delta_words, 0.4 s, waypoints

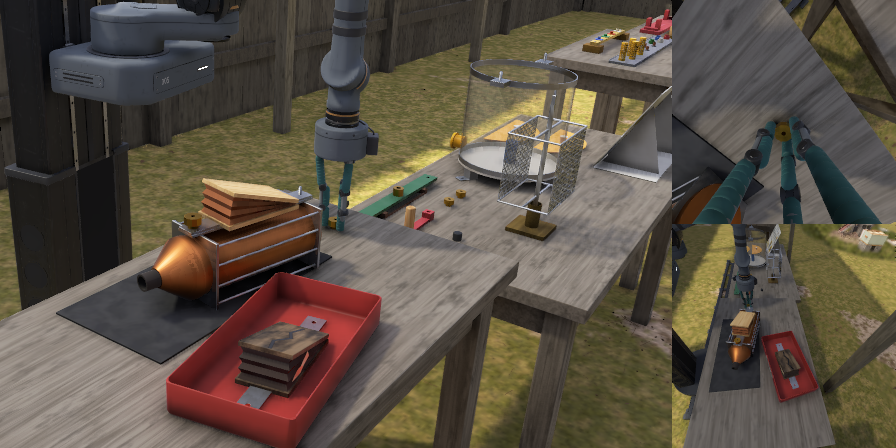R 39 623 1429, 0 100 0, 54 0 84, 26. Base. Camera 638, 3 40 91, 100 -6 0

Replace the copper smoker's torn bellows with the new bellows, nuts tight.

R up 55 away 1 ccw 14 close 10 B500500500
